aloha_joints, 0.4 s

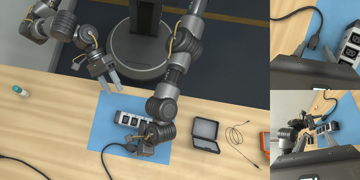R joints 74 22 -48 113 -70 -41 -10, 618 -16 172, 69 59 -41, 6 -62 -78, 62. L joints 95 -6 -141 16 -34 58 -113, 791 94 24, 23 -38 -89, -97 -13 -20, 60. Torso joints 555. Camera 850 109 955, -30 -6 -95, -18 98 0
[1.667, -0.101, -2.461, 0.281, -0.586, 1.020, -1.972, 0.55, 1.284, 0.392, -0.841, 1.974, -1.222, -0.711, -0.173, 0.56, 0.555]

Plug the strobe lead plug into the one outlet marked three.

[1.676, -0.082, -2.414, 0.320, -0.610, 0.971, -1.998, 0.18, 1.285, 0.392, -0.841, 1.974, -1.223, -0.711, -0.172, 0.56, 0.554]
